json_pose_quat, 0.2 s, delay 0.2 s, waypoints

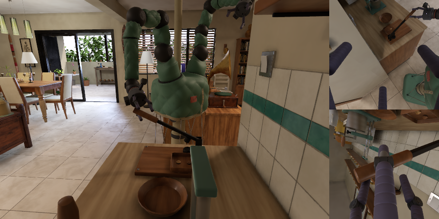R 310 -528 192, 89 -31 -33, -1 72 -70, 60. L 388 34 616, 23 -79 -57, -86 -43 25, 102. Camera 920 -929 413, -73 62 -28, 65 76 0
{"right": {"position": [0.310, -0.528, 0.192], "rotation": [0.481, -0.199, 0.792, -0.318], "gripper": 0.060}, "left": {"position": [0.388, 0.034, 0.616], "rotation": [0.332, 0.783, -0.415, 0.322], "gripper": 0.102}}

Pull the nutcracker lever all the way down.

{"right": {"position": [0.252, -0.495, 0.237], "rotation": [0.466, -0.242, 0.774, -0.355], "gripper": 0.102}, "left": {"position": [0.388, 0.035, 0.616], "rotation": [0.333, 0.783, -0.415, 0.323]}}
